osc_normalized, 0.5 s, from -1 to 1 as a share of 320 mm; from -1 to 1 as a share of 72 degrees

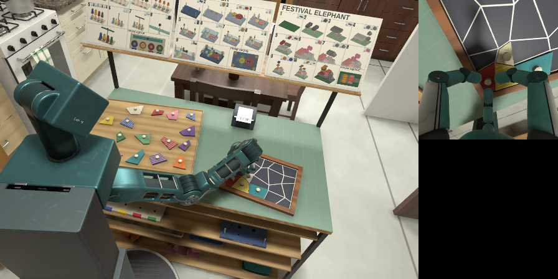R 355 -469 56, 7 -6 -100, -95 -31 -5, 28, tips 0 -22 136, 19 11 136, -20 12 137. Base. Camera -359 -287 965, 70 -5 -71, 1 -100 8

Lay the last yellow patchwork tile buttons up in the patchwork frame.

[0.409, 0.166, 0.076, -0.161, -0.139, 0.400, 0.61, 0.000, 0.000, 0.000, 0.000, 0.000, 0.000, 0.000, 0.000, 0.000, 0.000, 0.000, 0.000]
